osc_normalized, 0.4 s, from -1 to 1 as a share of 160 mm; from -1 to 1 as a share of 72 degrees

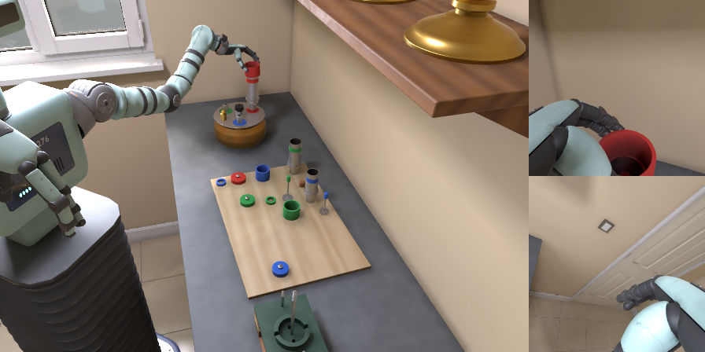R 497 -260 632, 0 0 -100, 100 0 0, 81, tips 13 -10 103, 18 89 104, 3 90 105. L 190 859 302, 70 -8 -71, -17 -98 -6, 53, tips 12 -6 105, 21 -71 105, 5 -72 105. Base. Camera 841 -446 920, -33 71 -62, 91 42 0

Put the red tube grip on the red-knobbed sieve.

[0.000, 0.000, 0.000, 0.000, 0.000, 0.000, -1.00, 0.000, 0.000, 0.000, 0.000, 0.000, 0.000, 0.000, 0.000, 0.000, -0.006, -0.003, -0.042, -0.040, 0.022, -0.001, 0.05, 0.000, 0.000, 0.000, 0.000, 0.000, 0.000, 0.000, 0.000, 0.000, 0.000, 0.000, 0.000]
